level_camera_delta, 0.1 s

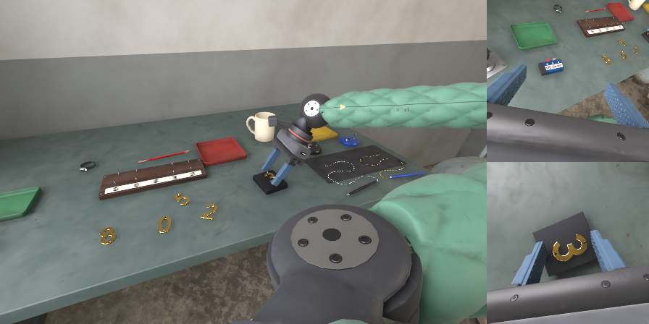R 81 379 531, -51 85 -15, -28 0 96, 62. L -588 188 128, 29 56 78, 96 -13 -27, 110. Camera 411, 0 54 84, 100 0 0

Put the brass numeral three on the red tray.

R500500500500500500460 L500500500
